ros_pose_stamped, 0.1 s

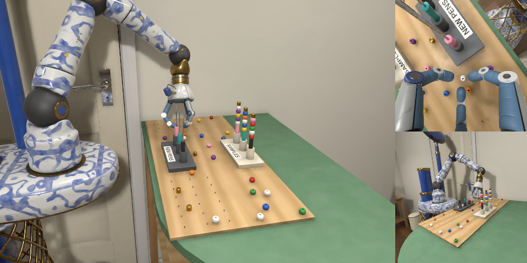R 449 112 58, -4 -38 -92, -39 86 -34, 30, tips 0 -23 132, 20 11 133, -20 12 133. Base. Camera 275 -876 446, 21 90 -37, 97 -22 1
pose: {position: {x: 0.4491, y: 0.1115, z: 0.0584}, orientation: {x: 0.189, y: -0.962, z: 0.187, w: 0.059}}
gripper: {position: 0.0298}
thumb: {thumb_x: 0.0000, thumb_y: -0.0230, thumb_z: 0.1323}
index: {index_x: 0.0196, index_y: 0.0115, index_z: 0.1330}
middle: {middle_x: -0.0199, middle_y: 0.0117, middle_z: 0.1327}
base: {forward: 0.0000, left: 0.0000, turn_left: 0.000}

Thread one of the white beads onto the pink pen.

pose: {position: {x: 0.4526, y: 0.1145, z: 0.0506}, orientation: {x: 0.143, y: -0.981, z: 0.123, w: 0.036}}
gripper: {position: 0.0302}
thumb: {thumb_x: 0.0000, thumb_y: -0.0235, thumb_z: 0.1325}
index: {index_x: 0.0197, index_y: 0.0115, index_z: 0.1329}
middle: {middle_x: -0.0203, middle_y: 0.0118, middle_z: 0.1326}
base: {forward: 0.0000, left: -0.0001, turn_left: 0.000}
